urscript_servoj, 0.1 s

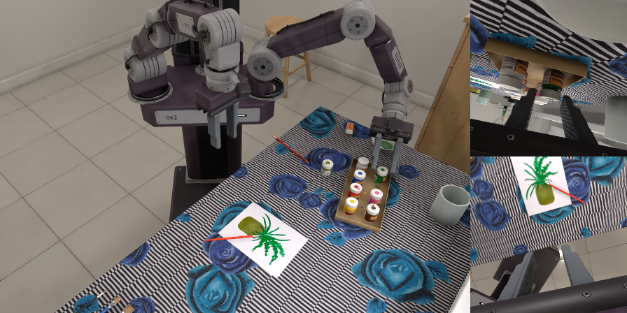R joints -31 41 38 0 101 168, 448 49 234, 0 0 -100, 68 -73 0, 41. L joints 74 52 96 69 69 -145, 386 494 50, 81 -33 -48, 37 93 0, 38. Torso joints 494. Camera 1125 50 803, -73 3 -68, 4 100 0
servoj([-0.5446, 0.7165, 0.6596, 0.0029, 1.7661, 2.9364]) # right
rq_move(161) # right
servoj([1.2882, 0.9008, 1.6802, 1.2088, 1.1982, -2.5339]) # left
rq_move(166) # left
set_torso([0.494])

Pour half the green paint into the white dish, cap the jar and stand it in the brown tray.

servoj([-0.5441, 0.7157, 0.6605, 0.0032, 1.7659, 2.9360]) # right
servoj([1.2871, 0.8992, 1.6817, 1.2068, 1.1958, -2.5338]) # left
rq_move(159) # left
